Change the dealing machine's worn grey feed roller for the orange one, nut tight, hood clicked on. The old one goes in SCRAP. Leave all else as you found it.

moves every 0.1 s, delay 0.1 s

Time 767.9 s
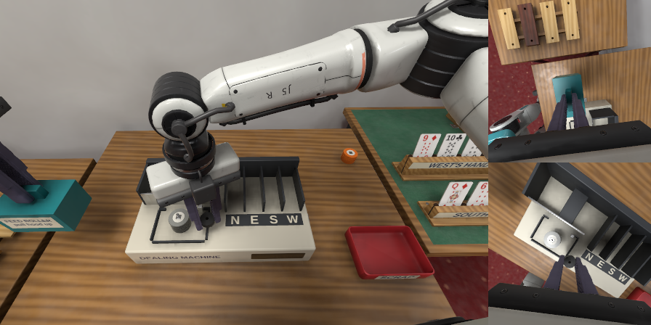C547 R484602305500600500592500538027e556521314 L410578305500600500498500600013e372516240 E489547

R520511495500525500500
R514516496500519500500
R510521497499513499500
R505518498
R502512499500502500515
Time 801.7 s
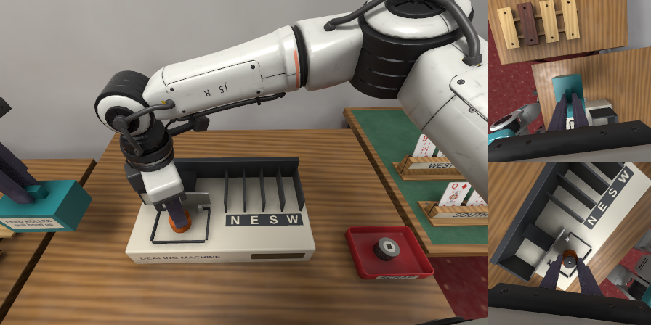C547 R466604310500600500566500425037e540521311 L410578305500600500498500600013e372516240 E489547

R500500500500441500500
R500500500500441500500
R500500500500441500500
R500500500500441500500
R500500500500441500500
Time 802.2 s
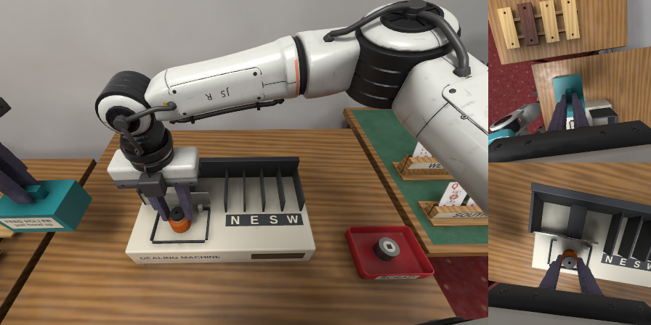C547 R466604310500600500596500528037e541524312 L410578305500600500498500600013e372516240 E489547

R500500500500441500500
R500500500500445500480
R500500500500465500500
R500500500
hold
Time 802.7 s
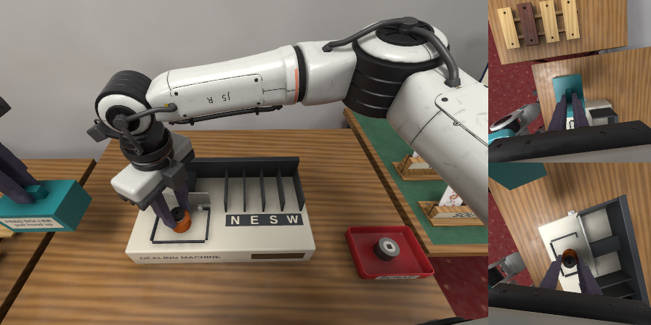C547 R466604310500600499542501591037e541527312 L410578305500600500498500600013e372516240 E489547

hold
hold
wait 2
R500500500501525500500e499494499
R500500500501550500500
R500500500500558500500
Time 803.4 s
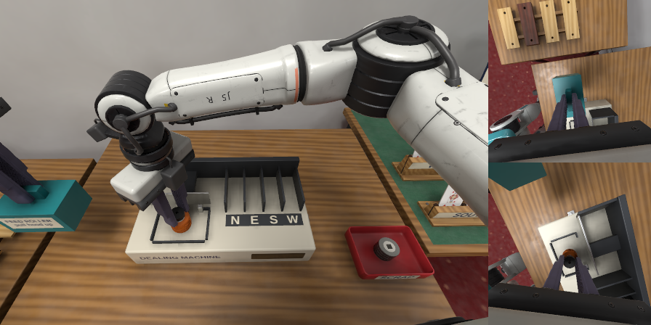C547 R466604310500600500554500584028e541526312 L410578305500600500498500600013e372516240 E489547

R500500500500559499500
R500500500500559499500
R500500500500559500500e498492498
R500500500500559500500
R500500500500559500500
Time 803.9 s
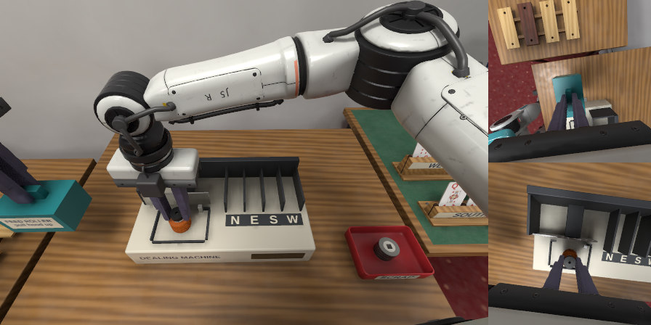C547 R466604310500600500599500488028e540523311 L410578305500600500498500600013e372516240 E489547

R500500500500559500500
R500500500500560500500e498492498
R500500500500560500500
R500500500500559500500e498490497
R500500500500559500500
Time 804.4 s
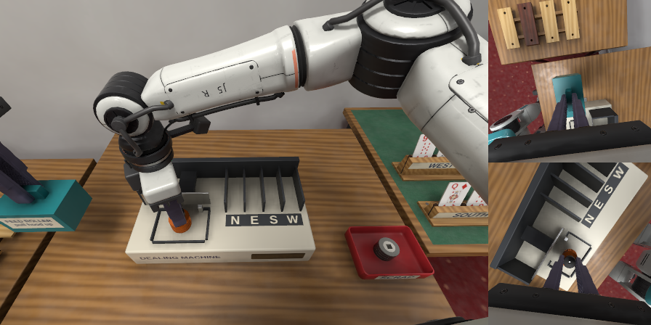C547 R466604310500600500532500405028e539519310 L410578305500600500498500600013e372516240 E489547

R500500500500559500500
R500500500500559500500
R500500500500559500500e497488495
R500500501500559500500
R500500501500559500500
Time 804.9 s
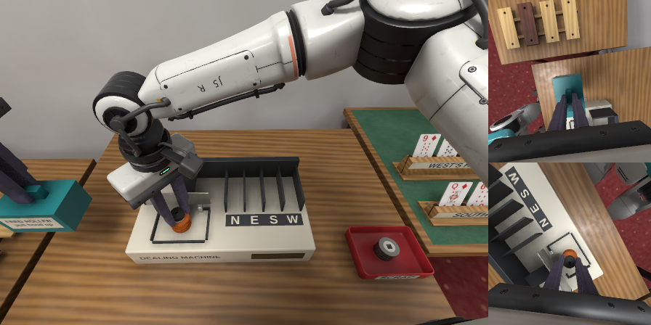C547 R466604309500600500428500430028e537513308 L410578305500600500498500600013e372516240 E489547

R500500501500560500500
R500500501500560500500
R500500501501559500500e494485492
R500500501501559500500
R500500501500559500500
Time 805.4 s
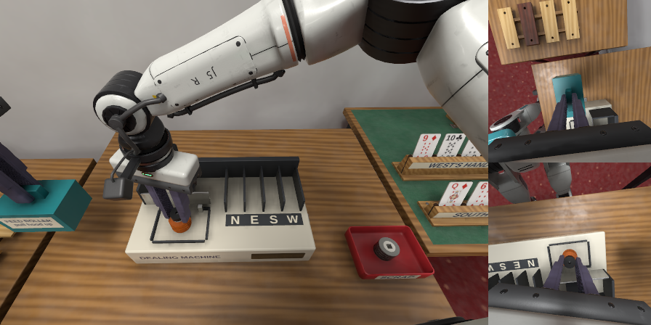C547 R466604310500600500411500545028e534505304 L410578305500600500498500600013e372516240 E489547

R500500501500555500510
R500500501501534500508
R500500501501512500500
hold
R500500499500495500500
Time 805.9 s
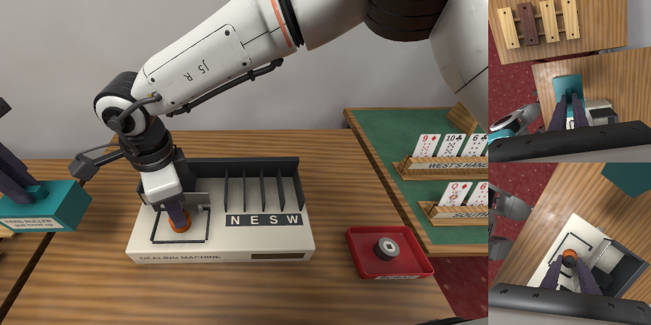C547 R466604310500600500456500590038e533502301 L410578305500600500498500600013e372516240 E489547

R500500499500474500500
R500500499500453500500
R500500500500443500500
R500500500500441500500
R500501500500441500500
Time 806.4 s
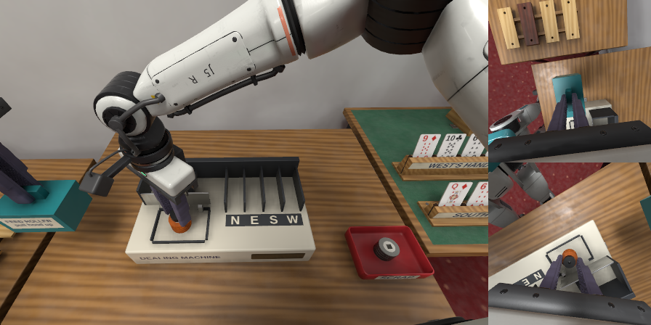C547 R466604310500600500408500539036e536508305 L410578305500600500498500600013e372516240 E489547

R500501500500441500500
R500500500500441500500e504509504
R500500500500441500500
R500500500500441500500
R501500500500441500500
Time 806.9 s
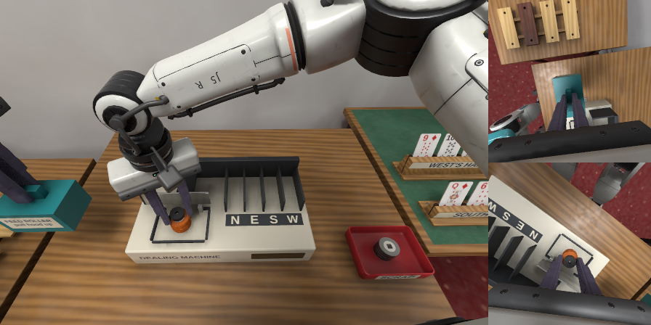C547 R466604309500600500425500434036e538514308 L410578305500600500498500600013e372516240 E489547

R500500500500441501500
R500500500500441501500
R500500500500441500500
R500500500500441500500e500506502
R500500500500441500500
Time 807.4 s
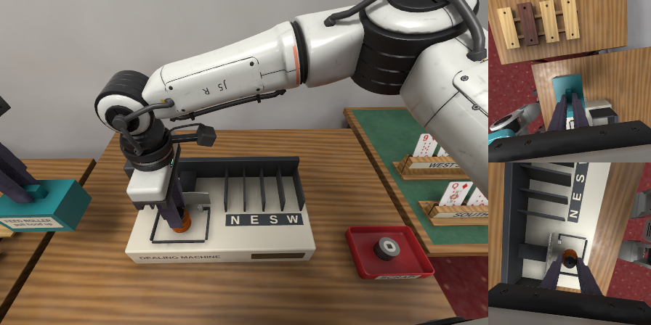C547 R466604310500600500527500404036e539519310 L410578305500600500498500600013e372516240 E489547

R500500500500440500500
R500501499500441500500
R500500500500441500500
R500500500500441500500
R500500501500441500500
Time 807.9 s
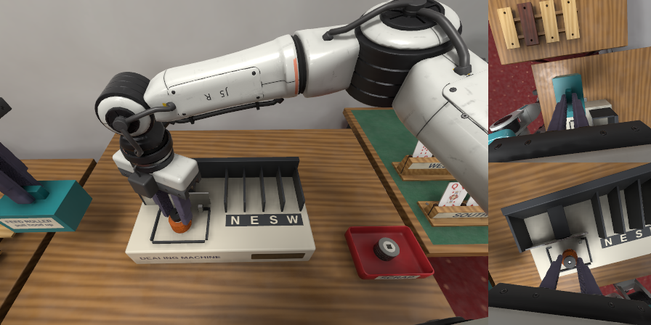C547 R466604309500600500596500472036e540523311 L410578305500600500498500600013e372516240 E489547

R500500500500441500500
R500500500500445500481e500501500
R500500500500466500500
R500500500500488500500
hold
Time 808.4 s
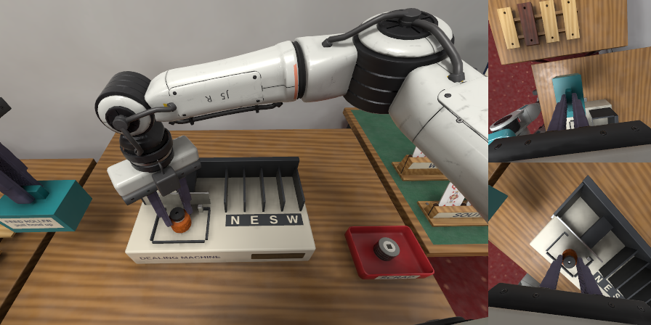C547 R466604310500600500577500564027e540525312 L410578305500600500498500600013e372516240 E489547

hold
hold
R500500500500525500500
R500500500500550500500
R500500500500558500500
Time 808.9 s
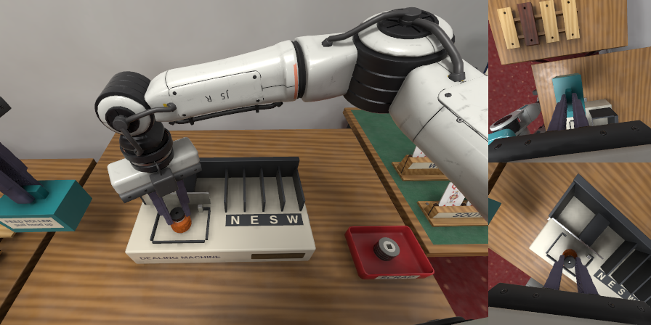C547 R466604310500600500590500543027e540525312 L410578305500600500498500600013e372516240 E489547

R500500500500559500500
R500500500500560500500
R500500500500559500500
R500500500500559500500e497489497
R500500500500559500500
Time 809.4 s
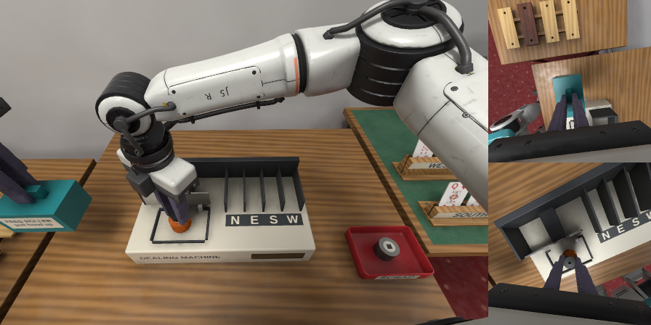C547 R466604310500600500578500437027e540522311 L410578305500600500498500600013e372516240 E489547

R500500500500559500500
R500500500500559500500
R500500500500559500500
R500500500500560500500
R500500500500560500500
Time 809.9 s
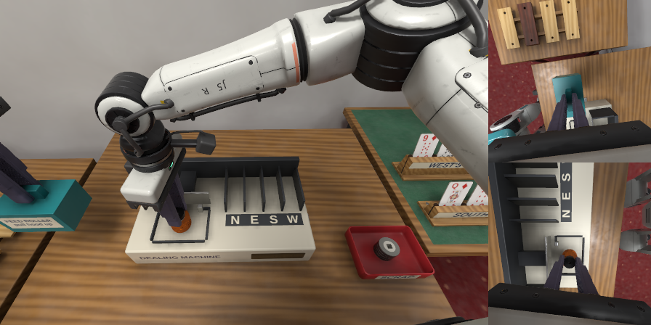C547 R466604310500600500477500403027e539517310 L410578305500600500498500600013e372516240 E489547

R500500501500559500500
R500500501500559500500e495488495
R500500501500559500500
R500500501500559500500
R500500501500559500500
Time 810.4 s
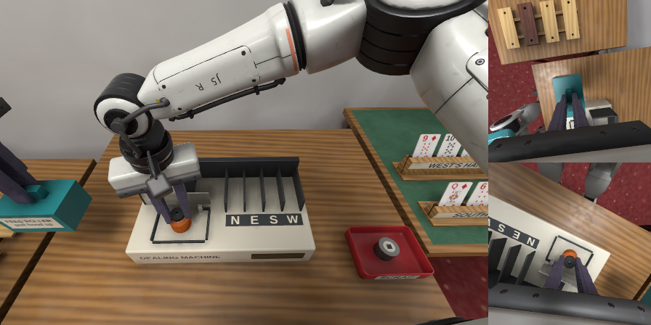C547 R466604310500600500402500479027e537511307 L410578305500600500498500600013e372516240 E489547

R500500501500559500500
R500500501500560500500
R500500501500560500500e493485490
R500500501500555500510
R500500501500534500500
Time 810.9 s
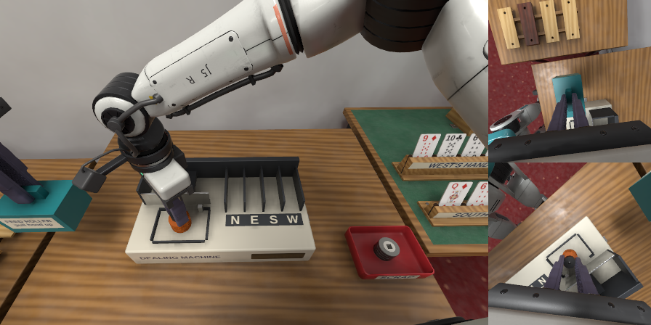C547 R466604310500600500439500579027e534504303 L410578305500600500498500600013e372516240 E489547

R500500501500512500500
hold
hold
hold
R500500499500496500500
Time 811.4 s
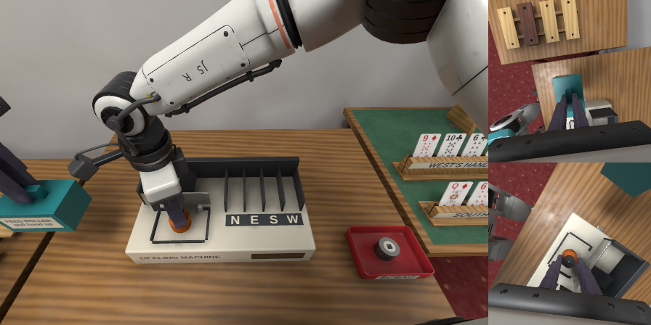C547 R466604310500600500456500590037e532502302 L410578305500600500498500600013e372516240 E489547

R500500499500476500500
R501500500500455500500
R500500500500446501500
R500500500500445500500
R500500500500445500500
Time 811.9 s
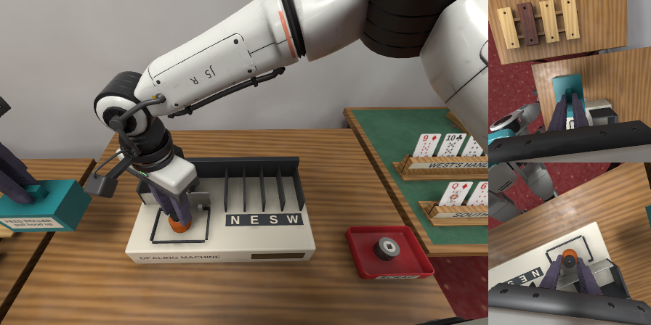C547 R466604310500600500410500543037e535506304 L410578305500600500498500600013e372516240 E489547

R500500500500444500500
R500500500500444500500
R500500500500445500500
R500500500500445501500
R500500500500444500500e503507503
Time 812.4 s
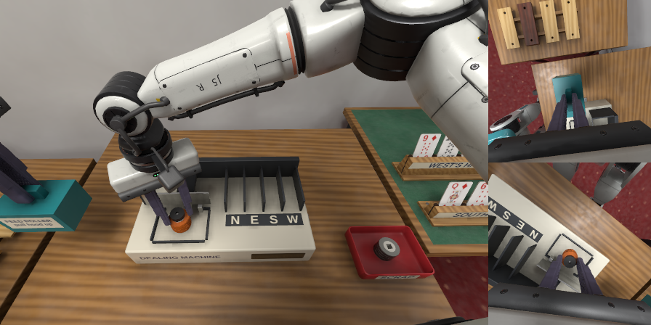C547 R466604310500600500418500443037e537513308 L410578305500600500498500600013e372516240 E489547

R500500500500444500500
R500500499500445500500
R500500500500445500500
R500500500500444500500
R500501500500444500500
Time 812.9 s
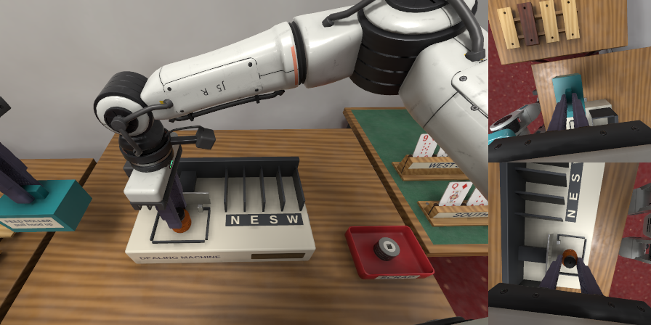C547 R466604310500600500521500402037e539519310 L410578305500600500498500600013e372516240 E489547

R500500500500444500500
R500500500500445500500e501504501
R500500500500445500500
R500500500500444500500
R500500500500444500500
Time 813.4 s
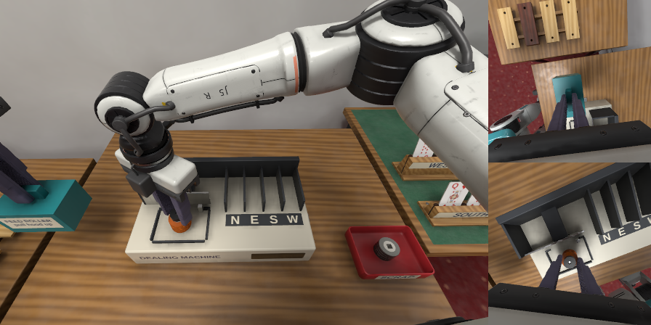C547 R466604310500600500592500460037e540522311 L410578305500600500498500600013e372516240 E489547

R500500500500445500500
R500500500500449500480
R500500500500468500500
R500500500500488500500
hold
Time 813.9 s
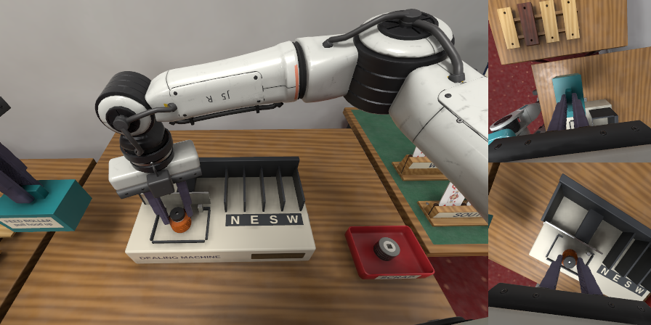C547 R466604310500600500592500540037e541525312 L410578305500600500498500600013e372516240 E489547

hold
hold
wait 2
R500500500500525500500
R500500500500550500500e497491498
R500500500500558500500
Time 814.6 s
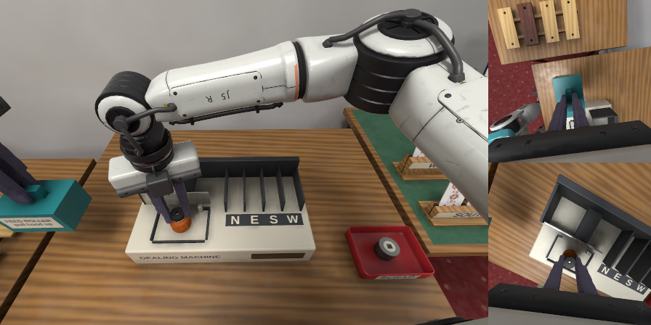C547 R466604310500600500599500515027e540523311 L410578305500600500498500600013e372516240 E489547

R500500500500558500500
R500500500500558500500
R500500500500558500500
R500500500500558500500
R500500500500558500500
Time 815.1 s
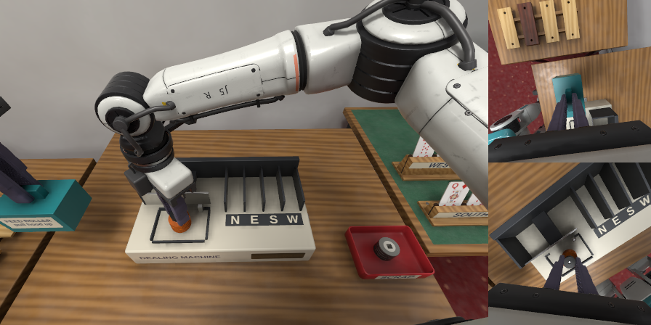C547 R466604310500600500558500418027e540520311 L410578305500600500498500600013e372516240 E489547

R500500500500559500500
R500500500500559500500e497490497
R499500500500558500500
R499500501500558500500
R500500501500559500500
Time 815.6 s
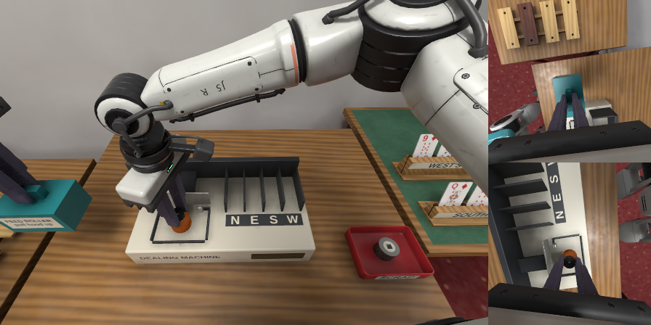C547 R466604310500600500453500412027e538516309 L410578305500600500498500600013e372516240 E489547

R500500501500559500500e496488495
R500500501500558500500
R500500501500557500500
R500500501500549500500
R500500501500540500500
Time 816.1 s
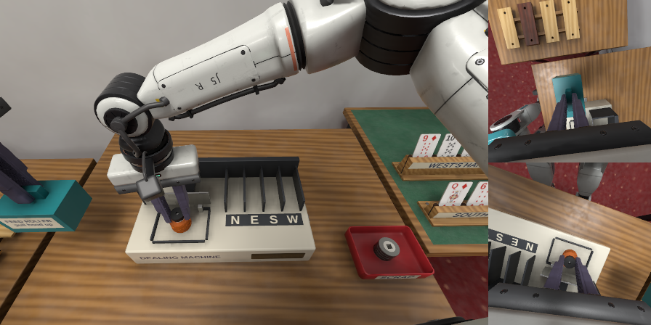C547 R466604309500600500400500491027e537511307 L410578305500600500498500600013e372516240 E489547

R500500501500533500500
R500500501500528500500
R500500501500523500500
R500500501500519500500
R500500501500513500500
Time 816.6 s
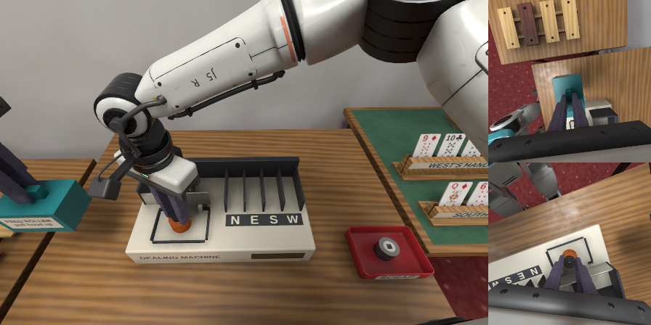C547 R466604310500600500413500550027e535507305 L410578305500600500498500600013e372516240 E489547

hold
hold
R500500500500504500517
hold
hold
hold
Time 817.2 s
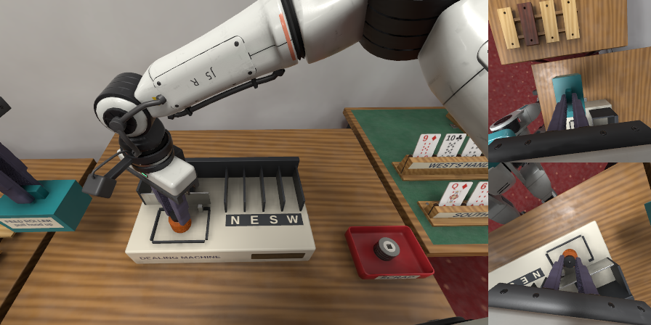C547 R466604310500600500417500555027e535507305 L410578305500600500498500600013e372516240 E489547

hold
hold
R500498500
R500486500
R502474500 L502500500
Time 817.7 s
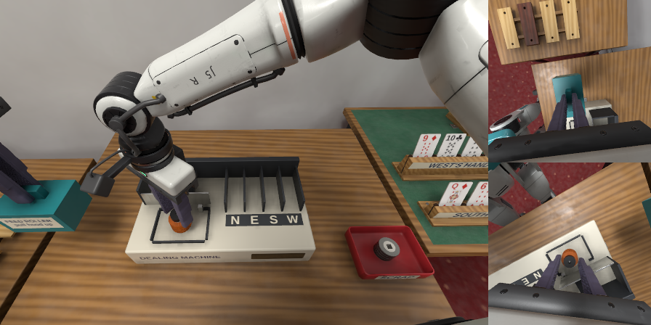C547 R466602310500600500418500558044e535505304 L410578305500600500498500600013e372516240 E489547

R511471498 L514499501
R522475496 L529499503
R536483497 L543500504
R546490495e542482499 L551500504
R551494494e546484497 L554500504
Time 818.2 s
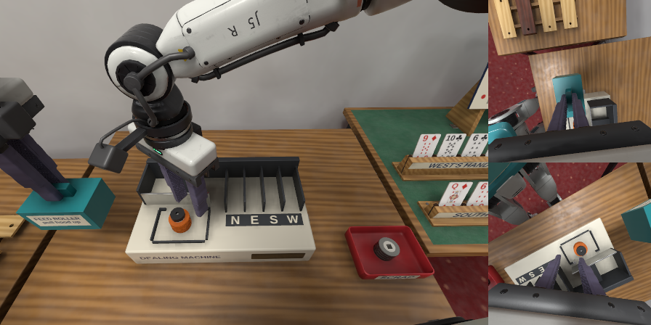C547 R478591308500600500418500558044e546498304 L424578306500600500498500600013e376514246 E489547

R553494494e550487495 L555500504
R554493494 L554500504
R555493494 L553500505
R554494494 L550500504e532491528
R551494495 L543503503e531491523
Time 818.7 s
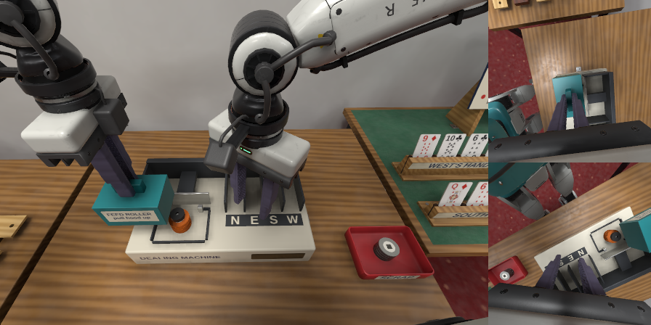C547 R508587305499600500418499558044e575491300 L454578308500600500498500600013e390508264 E489547

R540495495 L530513503
R528497497 L518523502
R514499499 L508531501
L502533500
L499527500
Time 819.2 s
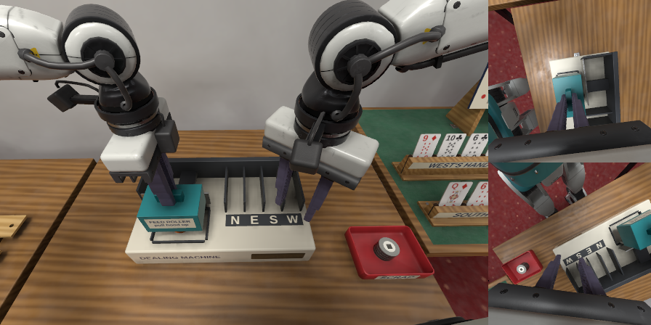C547 R524585303500600500418500558044e594492293 L466591309500600500498500600013e400511274 E489547

L499518500
L500512500
L500510500
hold
R500500500 L500503500
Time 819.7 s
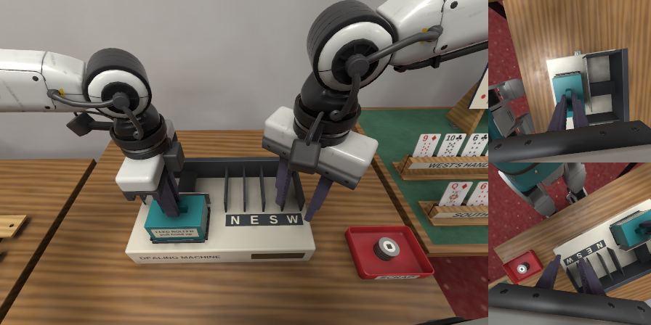C547 R524585303500600500418500558044e594492294 L466597310500600500498500600013e400514276 E489547

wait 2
L499505500
L499508500
L499510500
L499513500
L499515500
L499518500
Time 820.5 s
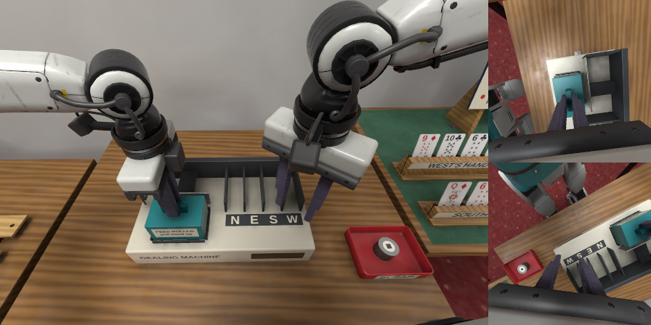C547 R524585303500600500418500558044e593492294 L466598310500600500498500600013e401514276 E489547

L499520500
L499521500
L499522500
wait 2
L499516500
L499510500
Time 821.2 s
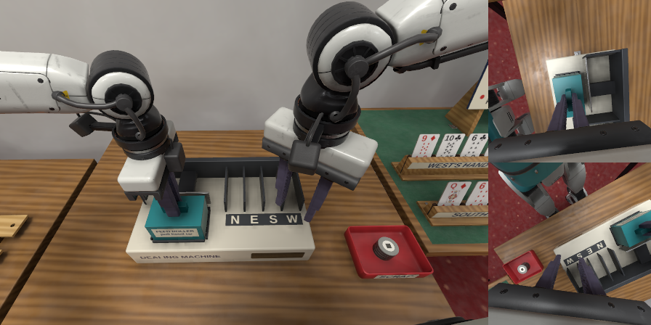C547 R524585304500600500418500558044e593493294 L466598310500600501498499600013e401514277 E489547

L500505500
L500501500
L500499500e500496499
L500498500
hold
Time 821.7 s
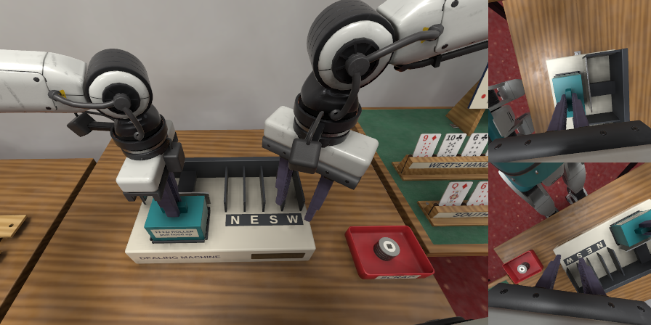C547 R524585303500600500418500558044e594492293 L466597309500600500498500600013e401513276 E489547

hold
L500500500500500500500
hold
hold
hold
L500500500500500500537
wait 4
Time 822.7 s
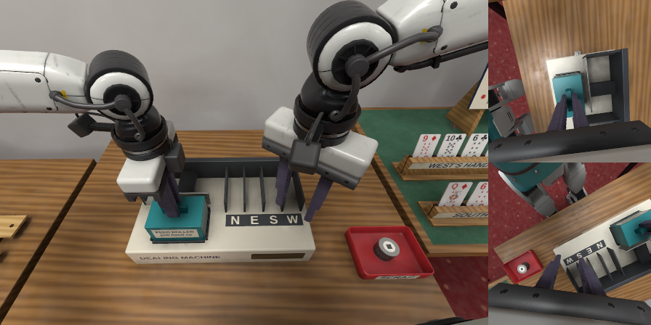C547 R524585303500600500418500558044e594492293 L466598309500600500498500600017e401513276 E489547

hold
hold
hold
L500495500
L500483500
L500471500
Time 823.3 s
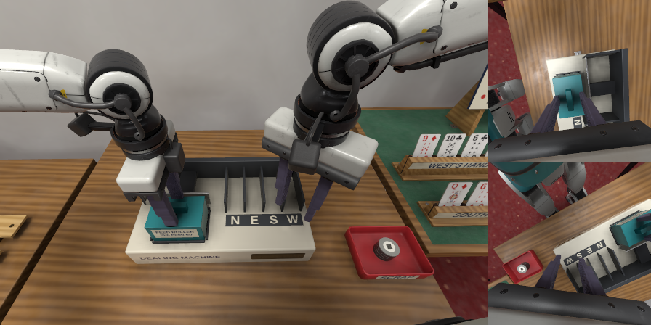C547 R524585303500600500418500558044e594492293 L466596309500600500498500600050e401512275 E489547

L500462500
L499461500
L499469499
L500481499499500500500
L501491500
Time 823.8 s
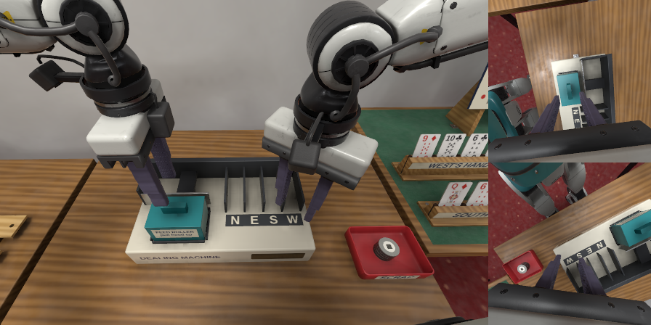C547 R524585303500600500418500558044e594492293 L466579309500600501498499600050e401506272 E489547

hold
hold
hold
hold
hold
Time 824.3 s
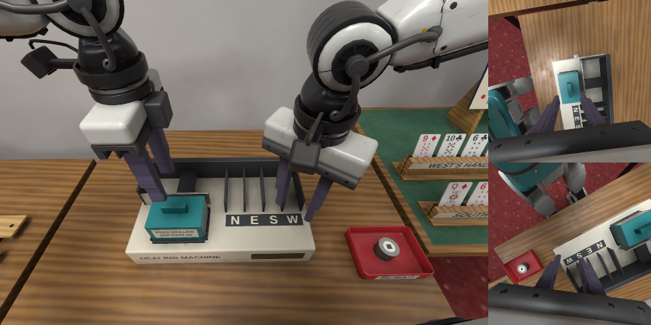C547 R524585303500600500418500558044e594492293 L466576309500600500498500600050e401505272 E489547

hold
hold
hold
hold
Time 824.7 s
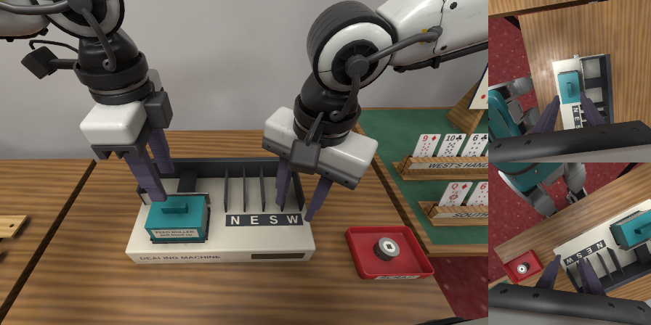C547 R524585303500600500418500558044e594492293 L466576309500600500498500600050e401505272 E489547

hold
hold
hold
hold
hold
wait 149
done
